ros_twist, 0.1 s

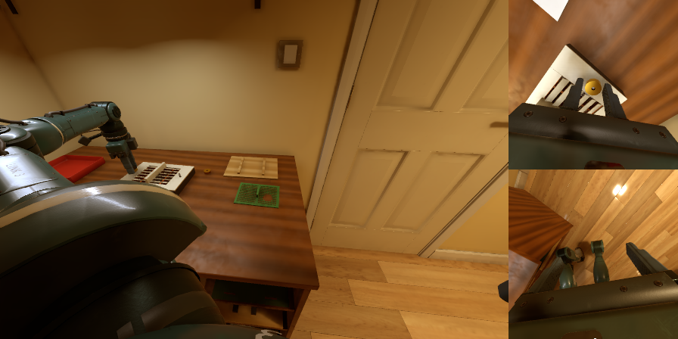R 384 -162 167, 0 0 -100, 0 -100 0, 110. L 144 772 56, 0 1 -100, 42 91 1, 35. Base. Head 45 34. Camera 92 63 413, 59 58 -56, 71 -71 0

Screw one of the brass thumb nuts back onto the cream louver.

right_twist: {linear: {x: 0.000, y: 0.000, z: 0.000}, angular: {x: 0.00, y: 0.00, z: 0.00}}
right_gripper: {position: 0.110}
left_twist: {linear: {x: 0.000, y: 0.000, z: 0.000}, angular: {x: -0.04, y: -0.03, z: 2.23}}
left_gripper: {position: 0.035}
cmd_vel: {linear: {x: 0.000, y: 0.000}, angular: {z: 0.00}}
head: {pan: 0.00, tilt: 0.00}
